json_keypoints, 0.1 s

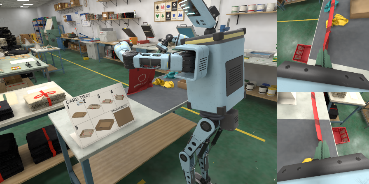R 641 -156 1142, 29 59 -75, 93 1 37, 2. L 642 161 1140, 29 -60 -74, -93 1 -37, 2. Base. Camera -513 1046 1474, 71 -58 -40, -65 -76 -5
{"right": {"points": [605.3, -227.2, 1231.8, 630.6, -156.1, 1137.9, 650.6, -155.9, 1145.9]}, "left": {"points": [607.4, 233.9, 1229.4, 632.0, 161.6, 1136.2, 652.2, 161.3, 1144.3]}, "base": [0.0, 0.0, 0.000]}

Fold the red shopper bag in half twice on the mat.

{"right": {"points": [573.3, -226.9, 1193.8, 593.1, -154.6, 1099.6, 612.8, -154.1, 1106.5]}, "left": {"points": [575.7, 232.3, 1192.3, 595.6, 159.6, 1098.4, 614.4, 158.9, 1105.0]}, "base": [0.0, 0.1, 0.000]}
